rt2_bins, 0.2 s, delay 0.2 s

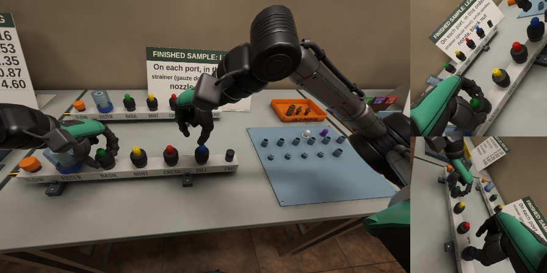R 393 -96 167, 0 0 -100, 82 57 0, 13, tips 15 27 125, 15 67 125, 7 43 74, -10 40 66, -22 39 60. L 462 116 83, -1 -1 -100, -82 57 0, 29, tips 12 -26 124, 24 -69 125, 5 -70 125, -10 -41 57, -22 -41 51. Base. Head -19 36. Camera 150 -27 408, 67 -27 -69, -32 -95 5

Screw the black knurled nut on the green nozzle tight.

0 128 128 128 128 128 128 221 128 128 128 128 128 128 128 128 128 128 128 128 128 128 128 129 128 128 128 127 65 218 128 129 128 128 127 128 128 127 128 128 128 128 128 128 128 128 128 128 128 128
